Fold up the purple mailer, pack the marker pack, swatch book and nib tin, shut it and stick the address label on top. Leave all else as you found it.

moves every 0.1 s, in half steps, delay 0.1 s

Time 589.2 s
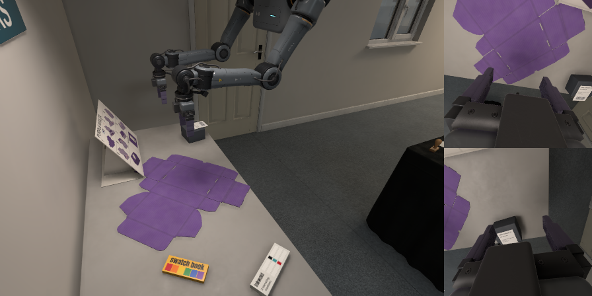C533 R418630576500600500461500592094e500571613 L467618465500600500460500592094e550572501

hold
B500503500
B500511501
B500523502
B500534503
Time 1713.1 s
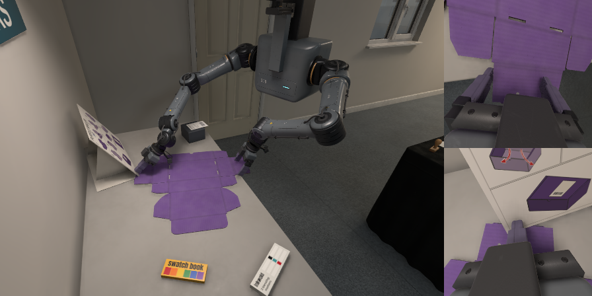C533 R399684479431567471461500592000e459604570 L525686492459591507488487598094e591593427

L492498515
L492498515
L495498516
L495498516504500503500
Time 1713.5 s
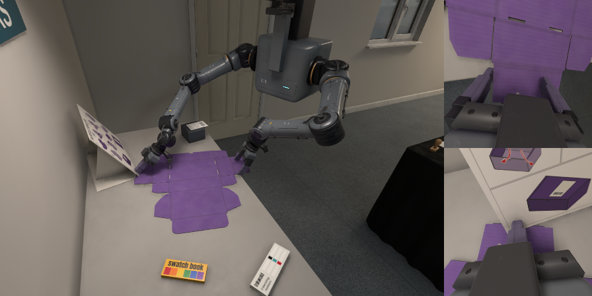C533 R399684479431567471461500592000e459604570 L524686493459591508488486598094e590594428

L495498516e495498503
L495498516e494496501
L494496514e496500502
L494496514
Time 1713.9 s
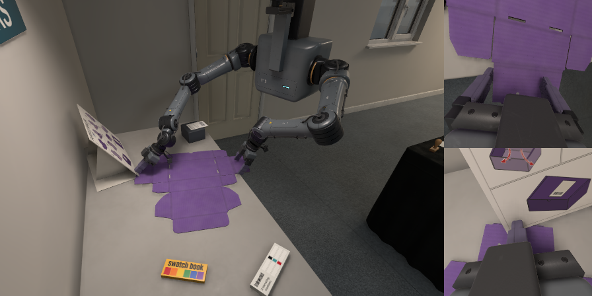C533 R399684479431567471461500592000e459603569 L524686495458590507487486598094e589594428

L494496514
L495498516
L495498516
L495498516504500500500
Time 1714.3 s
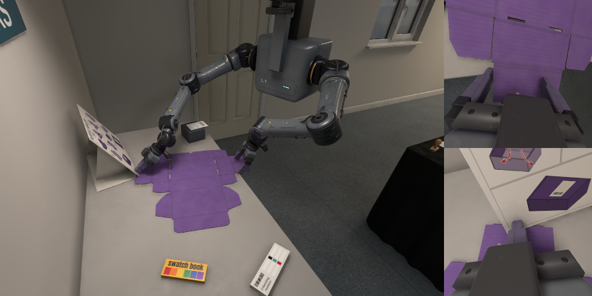C533 R399684479431567471461500592000e459603570 L524686496458590507487486598094e588594429

L494498514
L493498513
hold
hold
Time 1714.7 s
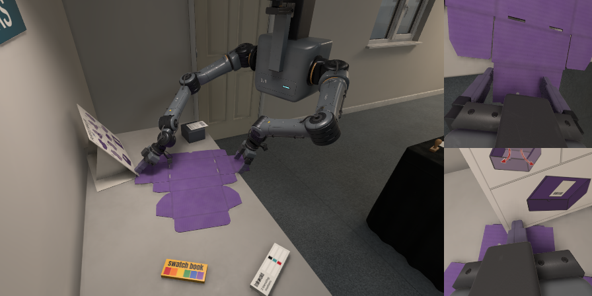C533 R399684479431567471461500592000e459603570 L524686497458591507486486598094e587594429

hold
L494498510
L495500512
L496500514
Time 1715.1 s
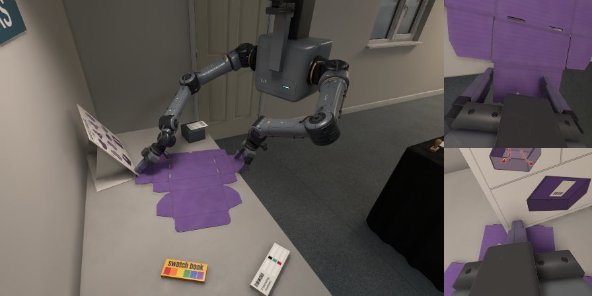C533 R399684479431567471461500592000e459603570 L524687497458591507486486598094e587595429

L494500514
L494500514
L494498514
L494498514
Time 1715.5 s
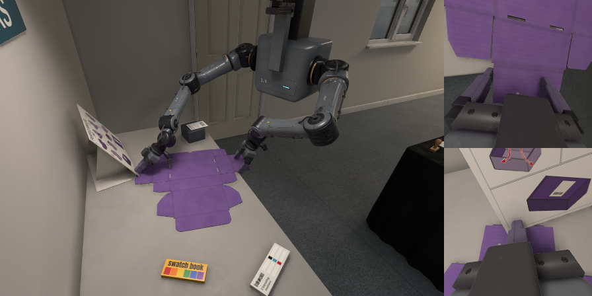C533 R399684479431567471461500592000e459603570 L524687498458591507486486598094e587595430

L495498516
L495498516503502501500
L493496517
L492496515504502503500
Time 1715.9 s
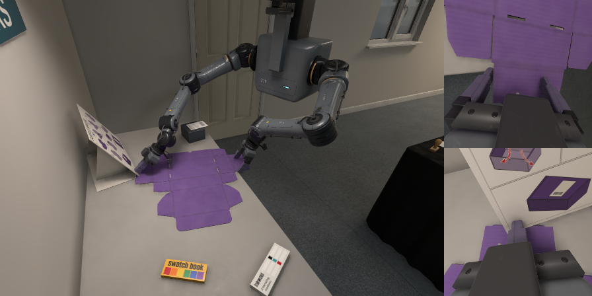C533 R399684479431567471461500592000e459603570 L524687499458591506485486598094e586596430

L495498516
L495498516504502500500
L493496517
L492496515
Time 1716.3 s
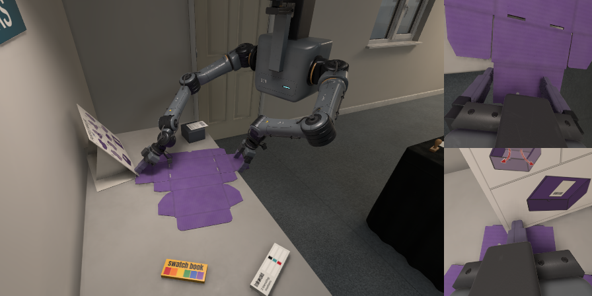C533 R399684479431567471461500592000e459603570 L524687500458591506484486598094e585597431

L493496517504502503500
hold
L495498516
L493498517
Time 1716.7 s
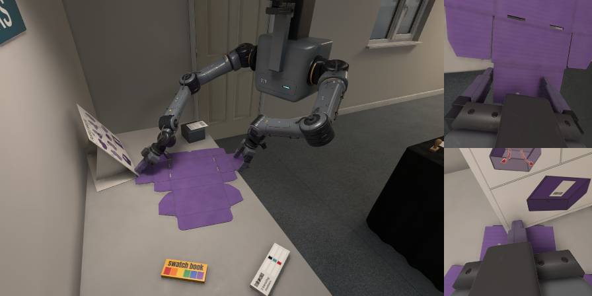C533 R399684479431567471461500592000e459603570 L524687501458591506484486598094e584597432

L493496517
L493496517
hold
L493498517503502501500
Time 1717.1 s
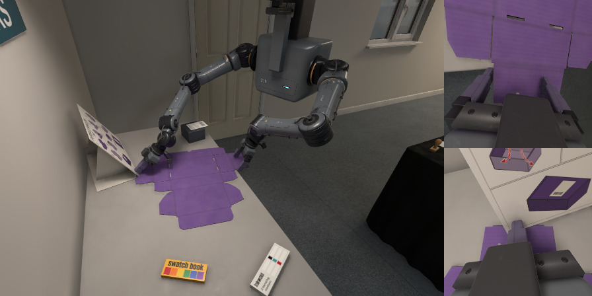C533 R399684479431567471461500592000e459603570 L524687503458591506484486598094e583598432

hold
L493496517
L495496516505502502500
hold
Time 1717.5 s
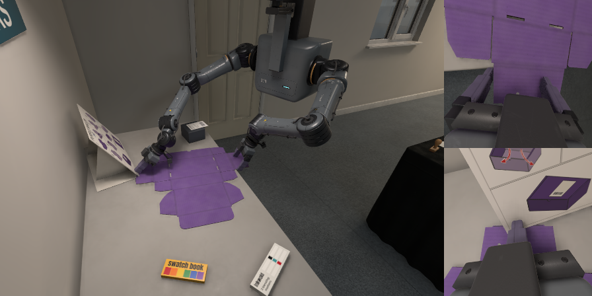C533 R399684479431567471461500592000e459603570 L524687504458591505483486598094e582598433

hold
hold
hold
L494498510
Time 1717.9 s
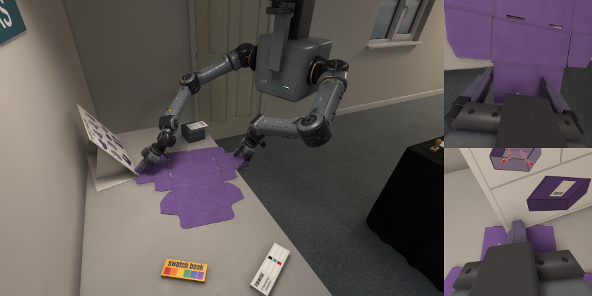C533 R399684479431567471461500592000e459603570 L524687504458590506483485597094e582598433

L493498513
hold
L493496513503502501500
L494496514
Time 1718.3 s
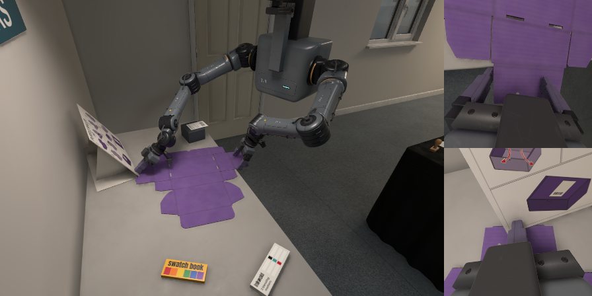C533 R399684479431567471461500592000e459603570 L524687505458590506483485598094e582599433

L494498514
L494498514503502501500
L494496514
L494496514
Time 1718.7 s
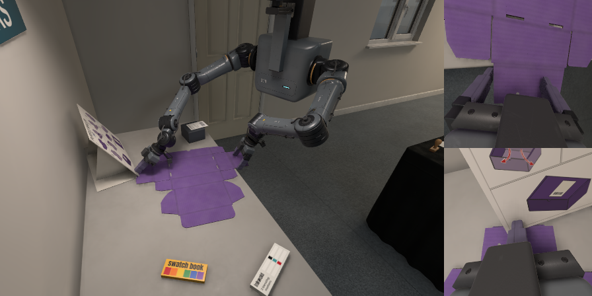C533 R399684479431567471461500592000e459603570 L524687506458591506483486597094e581599434

L492496515
L491496514503500501500
L492496515e491500505
Le494496501
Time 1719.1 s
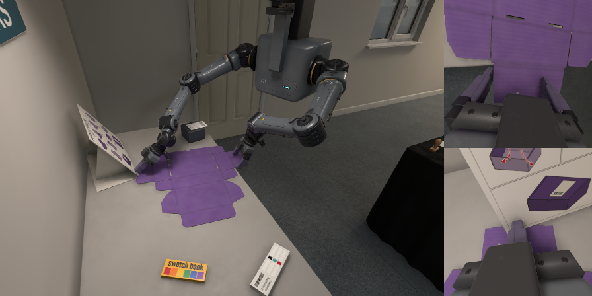C533 R399684479431567471461500592000e459603570 L523687507458591505481486597094e579600435

L494496514
L492498515
L492498515
L492496515
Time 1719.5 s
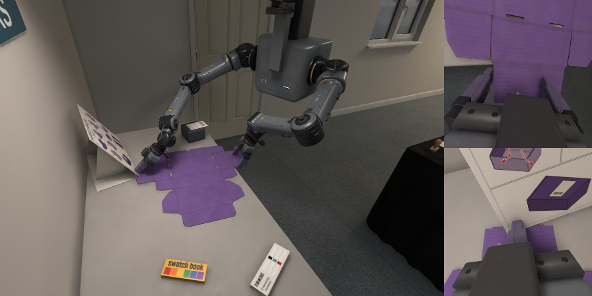C533 R399684479431567471461500592000e459603569 L523688508458591505481486597094e578600436

L492496515
L492496515504502503500
L492496515
L492496515
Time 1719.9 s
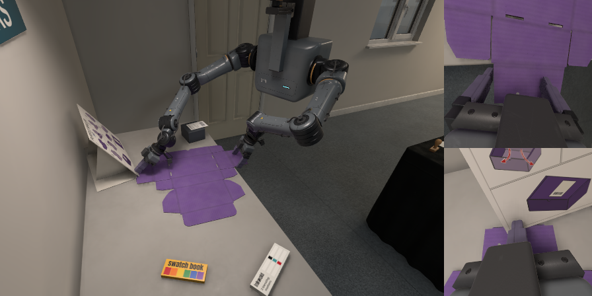C533 R399684479431567471461500592000e459603570 L523687509458591505481486597094e577600437

L492496515
L492496515
L492496515504502500500
L492498515
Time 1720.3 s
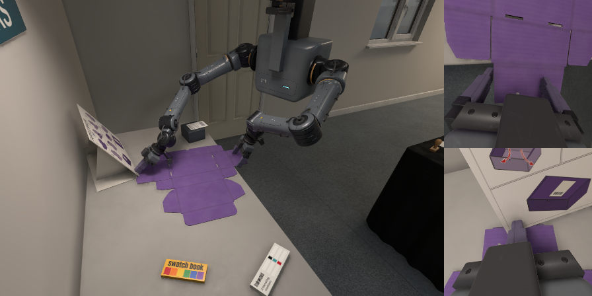C533 R399684479431567471461500592000e459603570 L523687510458591505481486597094e576601438

L492498515504502503500
L493496513504502503500
hold
hold
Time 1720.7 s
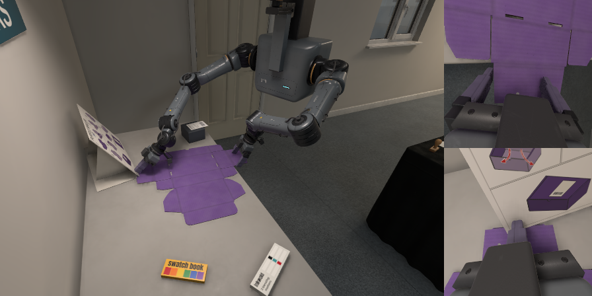C533 R399684479431567471461500592000e459603570 L523687511458591505480486597094e576601438

hold
L494498510
L494498510
L494496510
L492496511
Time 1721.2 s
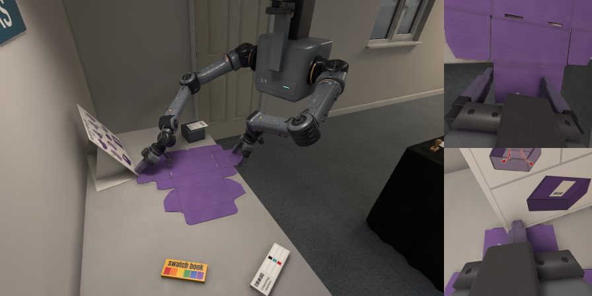C533 R399684479431567471461500592000e459603569 L523687512458591505480485597094e576601438

L492496511
L492496511
L492496511503500501500
L493498513
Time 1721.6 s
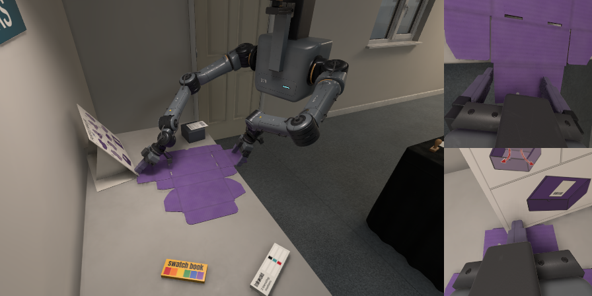C533 R399684479431567471461500592000e459603569 L522687513458591505480486597094e575602439

hold
L493496513
hold
L493496513
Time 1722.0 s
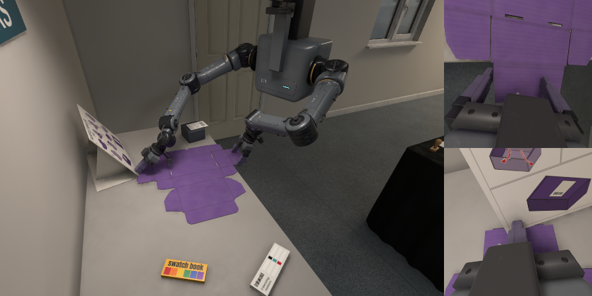C533 R399684479431567471461500592000e459603569 L522687513458591504479486597094e574602440

hold
L494498510
L496500505
L497500506
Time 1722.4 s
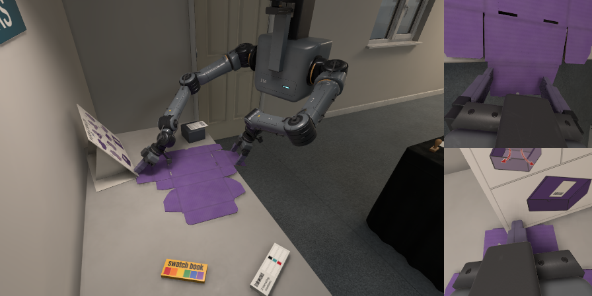C533 R399684478431566471461500592000e459603569 L522687515458591505480485597094e573602441

L497500506
L496500505
L497500504501498502500
L498500505
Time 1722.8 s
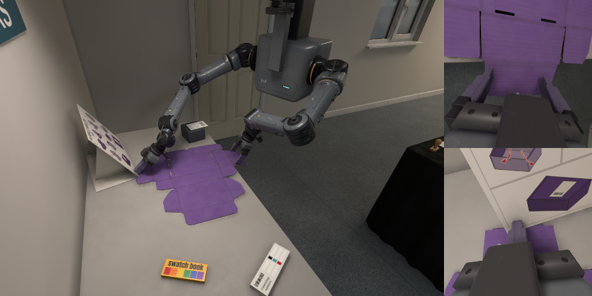C533 R399684478431566471461500592000e459603569 L521687516458591505480485597094e573603441

L498500505
L497500504
L497500504
L497500504
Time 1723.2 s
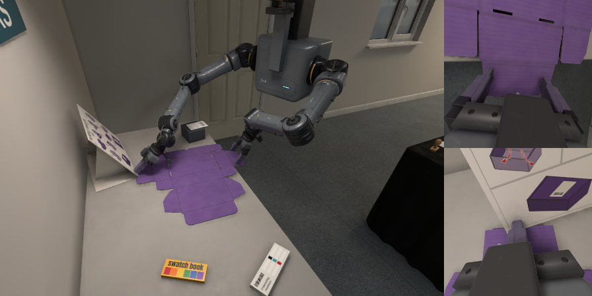C533 R399684478431566471461500592000e459603569 L521687517457590505479485597094e572603442

hold
L498500501
hold
hold
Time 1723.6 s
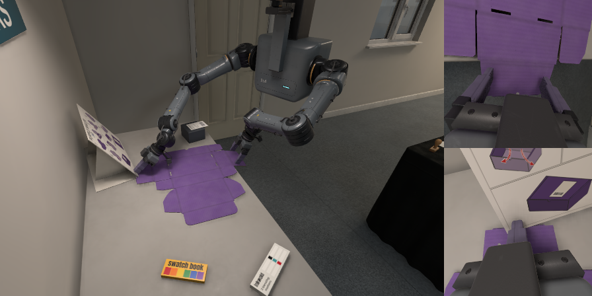C533 R399684478431566471461500592000e459603569 L521687517457590505479485597094e572604442

L498500501
L497500504
hold
L497500504
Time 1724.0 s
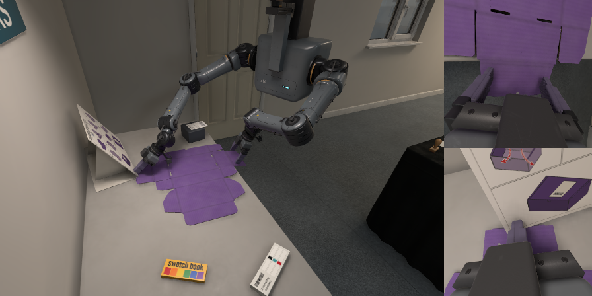C533 R399684478431566471461500592000e459603569 L521687518457590505479485597094e572604443

L497500504
L498500505
L498500505502498499500e493498504
L497502504
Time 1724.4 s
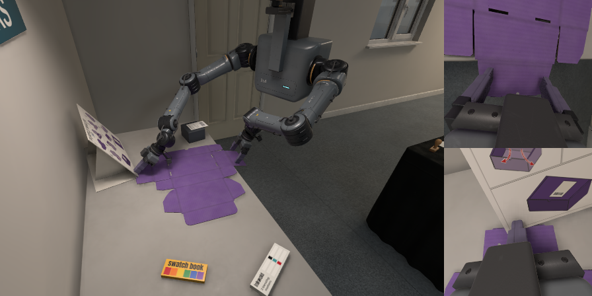C533 R399684478431566471461500592000e459603569 L521687518457590505479485597094e571604443

L497502504
L497500504
L497500504501500502500
L497500504
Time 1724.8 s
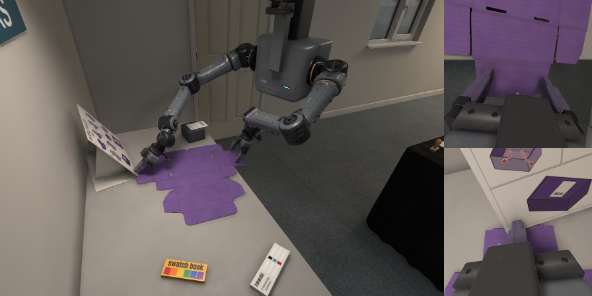C533 R399684478431566471461500592000e459604569 L521687519458591505478485596094e570604444

L497500504
L498500505
hold
L497500504
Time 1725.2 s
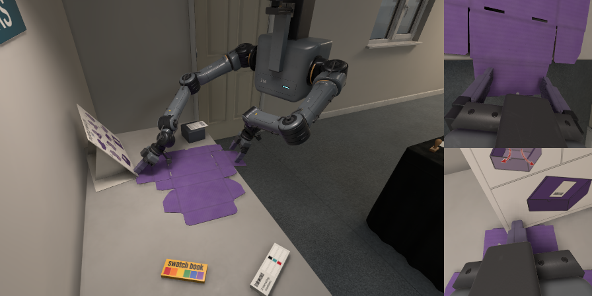C533 R399684478431566471461500592000e459604569 L520687520457590505478485596094e569604445

L497500504
L498500505500498500500
L498500505
hold
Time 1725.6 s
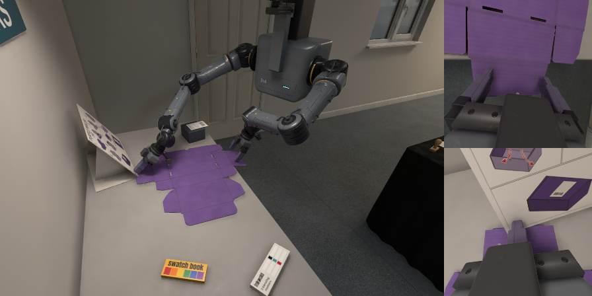C533 R399684478431566471461500592000e459604569 L520687521457590504478485596094e569605446

L499500503
L497500504
L498502505
hold
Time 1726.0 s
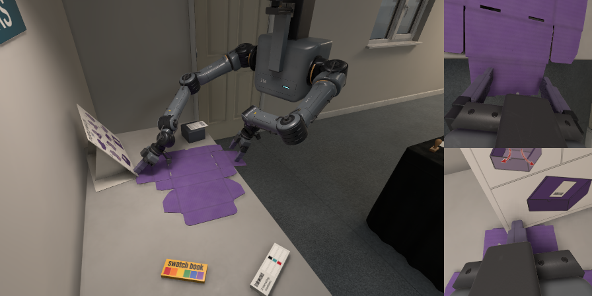C533 R399684478431566470461500592000e459604569 L520687522457590504477485596094e568605447

L499500503
hold
hold
hold
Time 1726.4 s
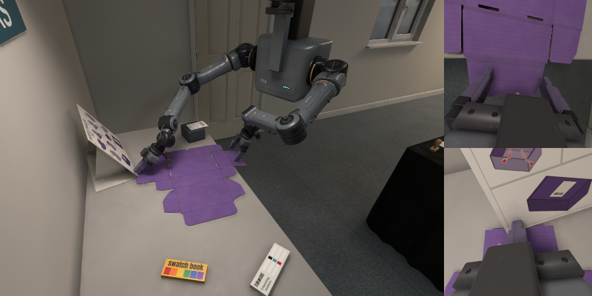C533 R399684478431566470461500592000e459604569 L520687522457590504477485596094e568605447

L502486495503500501500
L506476486507500501500
L511480469511500499500
L516488458513502500500e562476442
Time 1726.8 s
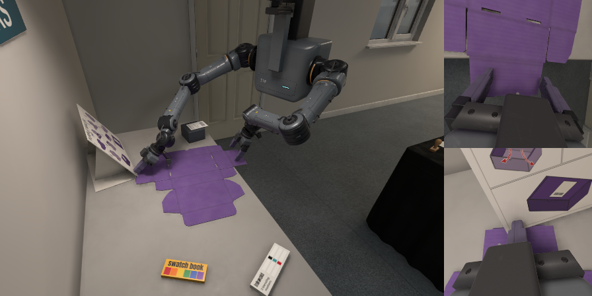C533 R398684478431566470461500592000e459604569 L521683520457590508477481596094e570604444

L519492454516502501500e578478438
L518494457516502501500e580484446
L512506471512502501500e560496468
L506520486e534508487
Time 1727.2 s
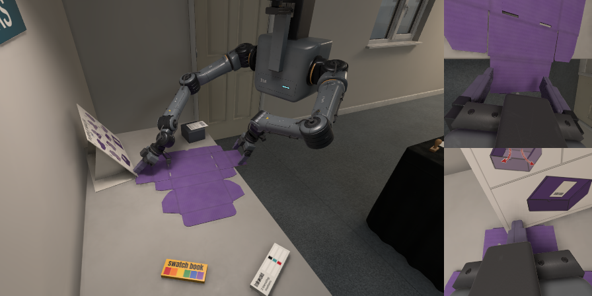C533 R398684478431566470461500592000e460604569 L524682511457589518479471593094e585600432

L503530496503500501500e517514498
L502528499
L502516499
hold
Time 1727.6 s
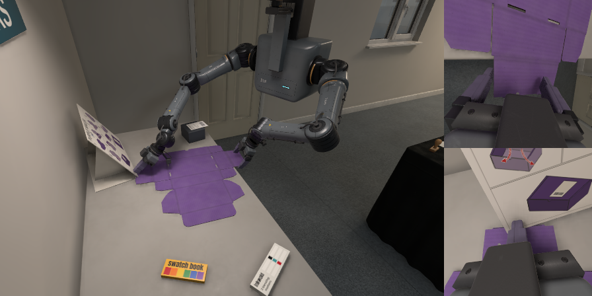C533 R398684478431566470461500592000e460604569 L525687510457588520479469593094e590602431

hold
hold
L499500503
L499500507
L499500507
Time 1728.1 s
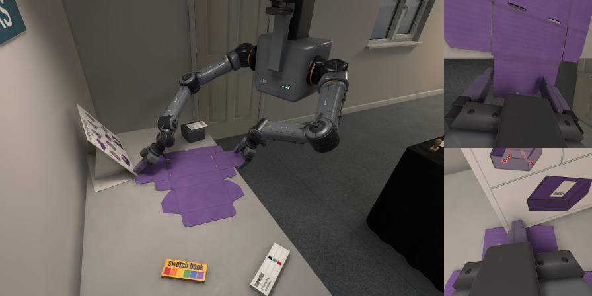C533 R398684478431566470461500592000e460604569 L525688510457588520479469593094e590603431

L498500510
L499500512
L499500512
L499500514
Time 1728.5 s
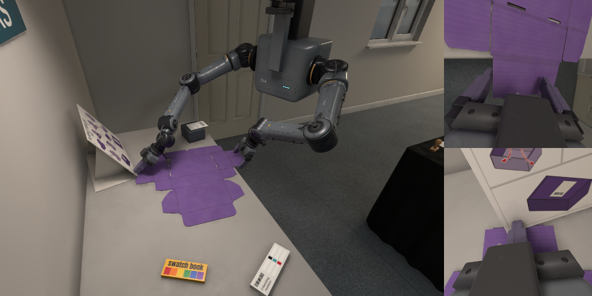C533 R398684478431566471461500592000e460604569 L525688511457588519479470593094e589603432

L499500514
L499500514
L498500513
L498500513
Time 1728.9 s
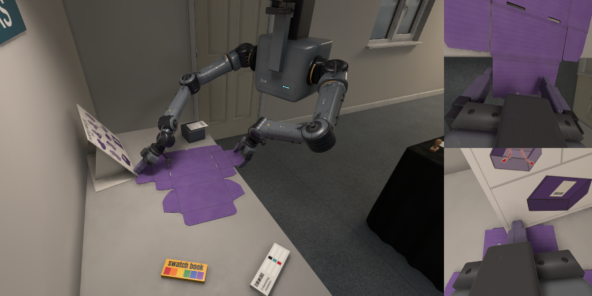C533 R399684478431566471461500592000e459603569 L525688512457588519478470593094e588604433

L498500513
L498498513
hold
hold
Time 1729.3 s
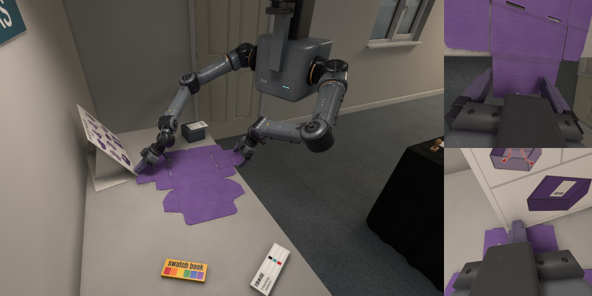C533 R399684478431566471461500592000e459603569 L525688513457588518478470593094e587604433

hold
L498500508
L498500510
L497500511
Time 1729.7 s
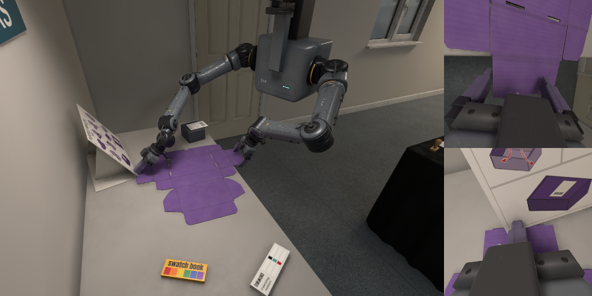C533 R399684478431566471461500592000e459603569 L524688514457588519478470593094e587604434

L498500513
hold
L498498513
L498498513
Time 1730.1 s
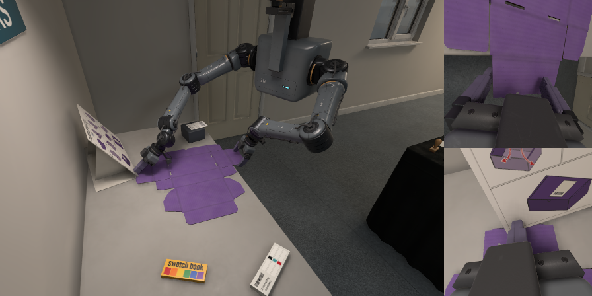C533 R399684478431566471461500592000e459603569 L524688514457588518478470593094e586605434

L498498513
L497500511
L498500513
L498498513
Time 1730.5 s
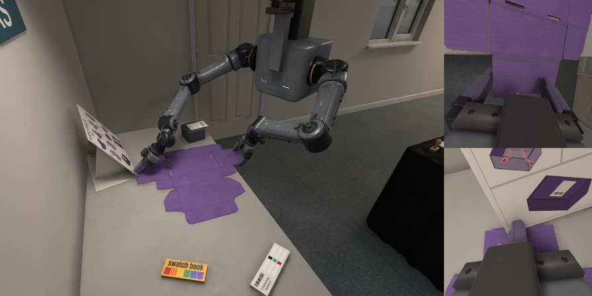C533 R399684479431566471461500592000e459603569 L524688515457588518478470593094e585605435

L498498513
L496498514
L496498514
L496498514
